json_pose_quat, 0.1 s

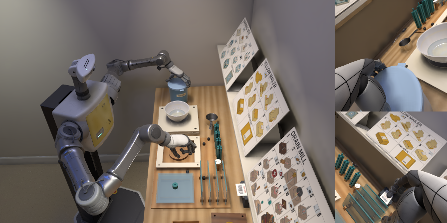R 622 -98 352, 14 10 -99, 80 57 17, 40, tips 14 23 134, 26 79 135, 7 79 135, -11 44 71. L 301 702 146, -1 1 -100, -100 5 1, 104, tips 6 37 116, 25 -133 121, 7 -133 122, -11 -131 120. Base. Camera 977 -1056 1432, -31 71 -63, 93 36 -6
{"right": {"position": [0.622, -0.098, 0.352], "rotation": [0.039, 0.458, 0.885, 0.077], "gripper": 0.040, "thumb": [0.014, 0.023, 0.134], "index": [0.026, 0.079, 0.135], "middle": [0.007, 0.079, 0.135], "ring": [-0.011, 0.044, 0.071]}, "left": {"position": [0.301, 0.702, 0.146], "rotation": [0.001, 0.690, -0.724, -0.005], "gripper": 0.104, "thumb": [0.006, 0.037, 0.116], "index": [0.025, -0.133, 0.121], "middle": [0.007, -0.133, 0.122], "ring": [-0.011, -0.131, 0.120]}, "base": [0.000, 0.000, 0.000]}

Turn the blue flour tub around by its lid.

{"right": {"position": [0.623, -0.097, 0.352], "thumb": [0.014, 0.024, 0.134], "middle": [0.007, 0.078, 0.135]}, "left": {"position": [0.301, 0.703, 0.144], "rotation": [-0.001, 0.628, -0.779, -0.001], "thumb": [0.005, 0.032, 0.120], "index": [0.024, -0.129, 0.122], "middle": [0.007, -0.131, 0.123], "ring": [-0.011, -0.130, 0.120]}}
